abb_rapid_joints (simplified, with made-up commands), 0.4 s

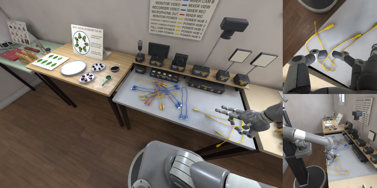R joints 109 44 79 115 -63 70 -69, 395 -332 75, 10 7 -99, 77 63 12, 12, tips 0 -19 158, 30 125 156, 0 17 160, -30 125 157. Torso joints 658. Base. Head 16 52. Camera 12 177 700, 59 17 -79, 28 -96 0
MoveAbsJ [108.6,44.4,78.8,115.1,-63.2,70.5,-69.3], v10, fine, tool0;
g_MoveTo 12.4;
Set_thumb [0.0,-19.0,157.9];
Set_index [30.3,125.0,156.5];
Set_middle [0.0,16.7,160.1];
Set_ring [-30.3,124.7,157.1];
Set_torso [657.7];
Set_base [0.0,0.0,0.0];
Set_head [16.1,51.9];

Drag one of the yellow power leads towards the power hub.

MoveAbsJ [110.7,46.9,79.0,113.0,-65.6,75.6,-89.6], v80, fine, tool0;
g_MoveTo 11.9;
Set_thumb [0.0,-18.6,157.4];
Set_index [30.3,125.0,156.4];
Set_middle [0.0,16.7,159.6];
Set_ring [-30.3,124.8,157.2];
Set_base [-0.2,0.0,0.0];
Set_head [16.2,51.9];
